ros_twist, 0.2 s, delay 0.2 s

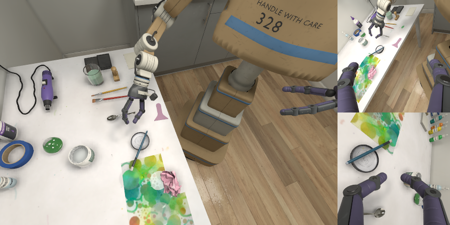R 454 -364 132, 77 11 -63, 62 -37 70, 24, tips 0 -21 146, 0 20 147. L 276 67 377, 6 -79 -60, -92 19 -34, 126, tips 0 75 146, 0 -74 147. Camera 643 -161 718, -44 -13 -89, -43 90 9

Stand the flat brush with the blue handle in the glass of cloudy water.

right_twist: {linear: {x: -0.018, y: 0.097, z: -0.104}, angular: {x: 1.43, y: 0.22, z: -1.16}}
right_gripper: {position: 0.025}
right_thumb: {thumb_x: 0.000, thumb_y: 0.000, thumb_z: 0.000}
right_index: {index_x: 0.000, index_y: 0.000, index_z: 0.000}
left_twist: {linear: {x: 0.000, y: 0.003, z: 0.000}, angular: {x: 0.00, y: 0.00, z: 0.00}}
left_gripper: {position: 0.126}
left_thumb: {thumb_x: 0.000, thumb_y: 0.000, thumb_z: 0.000}
left_index: {index_x: 0.000, index_y: 0.000, index_z: 0.000}
